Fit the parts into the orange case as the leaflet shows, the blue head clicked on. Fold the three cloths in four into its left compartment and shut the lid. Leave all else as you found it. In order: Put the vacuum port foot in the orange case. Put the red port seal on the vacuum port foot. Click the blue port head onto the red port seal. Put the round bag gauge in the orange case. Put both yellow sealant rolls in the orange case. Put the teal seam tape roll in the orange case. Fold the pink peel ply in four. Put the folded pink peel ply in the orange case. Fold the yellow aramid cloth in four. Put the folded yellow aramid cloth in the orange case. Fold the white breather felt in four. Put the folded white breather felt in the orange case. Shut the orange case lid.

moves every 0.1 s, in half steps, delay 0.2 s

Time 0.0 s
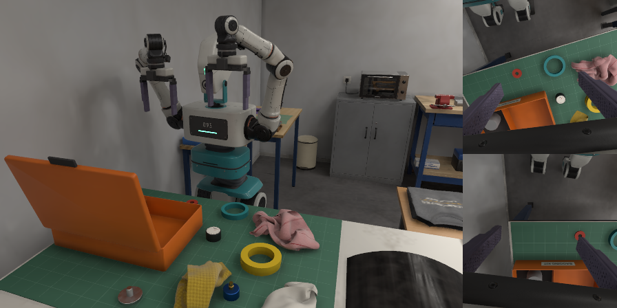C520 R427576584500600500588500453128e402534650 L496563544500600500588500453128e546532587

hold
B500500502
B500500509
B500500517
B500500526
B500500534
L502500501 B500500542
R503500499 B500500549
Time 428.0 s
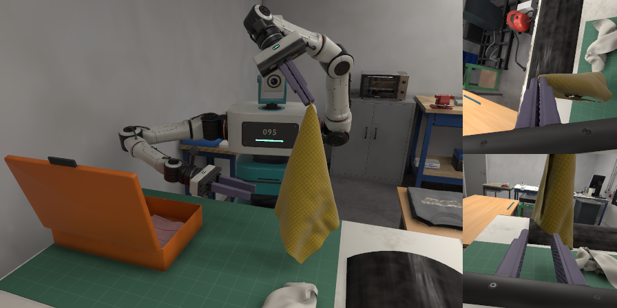C520 R514612476592511462462501408039e404595557 L548542456545571446415553500003e581523521

R499496515501504503500 L500500500512520485500
R501496515501504503500 L500500500512520485500e500494513
R502496518501506503500 L498500499512520485500
R502496518501506503500 L499498502510520482500e500494511
R506496519501506503500 L500500500510522482500
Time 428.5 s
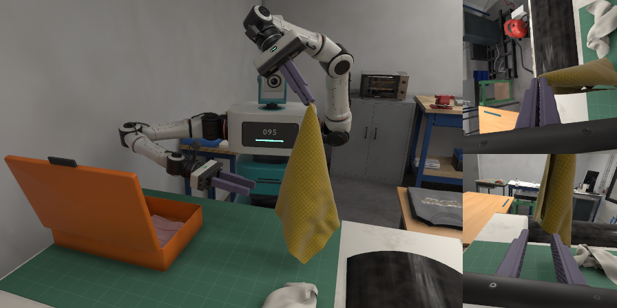C520 R514611480590514458457501410039e403593562 L548542456545571445426564522003e581522522

R508496520501506503500 L500500500512520485500
R509494522501506503500 L500500500512520485500
R509494522501506503500 L500500500512520485500
R508496520 L500500500508516488500
R508498513499502502500 L500500500505510491500
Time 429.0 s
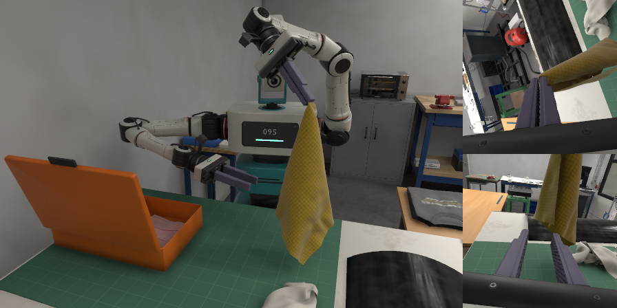C520 R516609485586516452452500413039e402589566 L548542456545570444443571542003e581522523

hold
hold
R499500502
hold
hold
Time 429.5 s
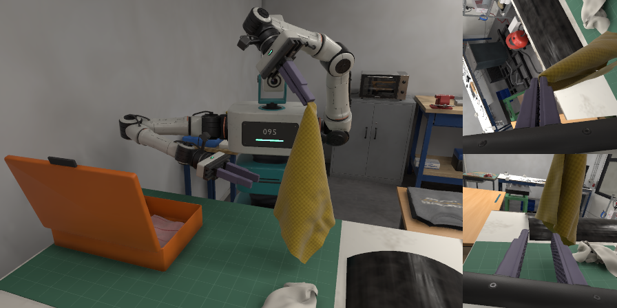C520 R517609488585517451450500413039e402586567 L548542456545569444450572548003e582522523

hold
hold
hold
hold
hold
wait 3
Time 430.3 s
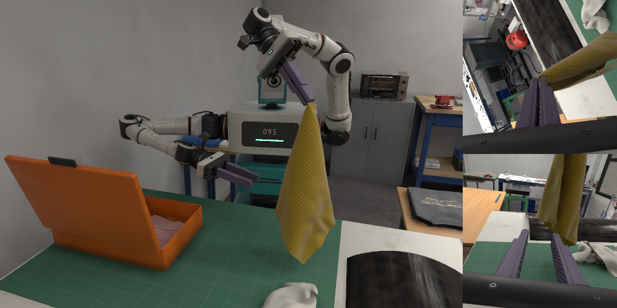C520 R517609488585517451450500413039e402586568 L548542456545569444450572548003e581522523

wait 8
R496502488501494498500
R492504476501488498500
R488504468499482496500
R489502464498478493497
R493502466498476493500
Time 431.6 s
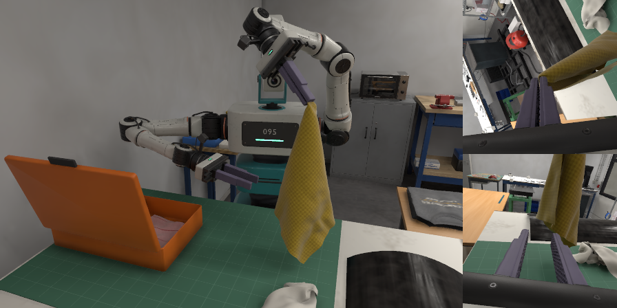C520 R516609485588517455454500411039e402589566 L548542456545569444450572548003e581522523

R499502468498476493500e515510446
R504502472498476493500e517508445
R509502475498476495500e522514442
R514502479499478496497
R519502483499478496495
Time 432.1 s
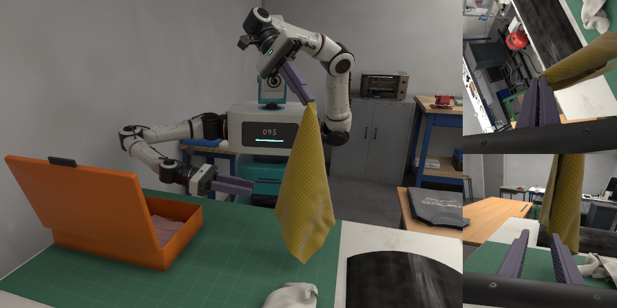C520 R515610476597510476476501403036e405594553 L548542456545569444450572548003e581522523

R522500486498476493500
R524500487498476493500
R532500488499482496500
R537498490501490498500
R537500492500496500500
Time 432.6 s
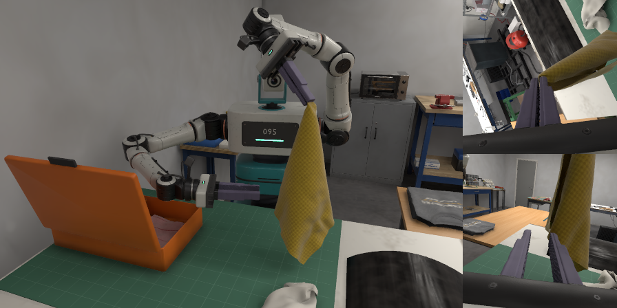C520 R520610472600504499499501400031e414599536 L548542456545569444450572548003e582522523

R530500494
R518500498
hold
hold
hold
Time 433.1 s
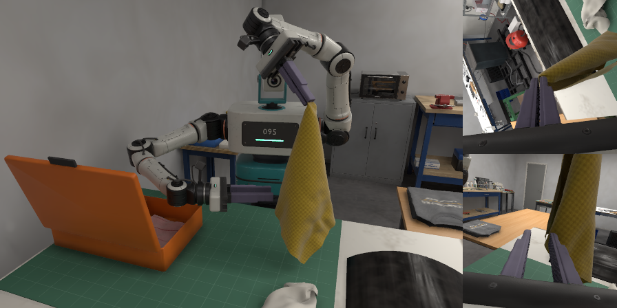C520 R528610470600504504504501400031e419600529 L548542456545569444450572548003e582522523

R504500499
R509500499
R513500498
R515500499498500499500e505494493
R516500502
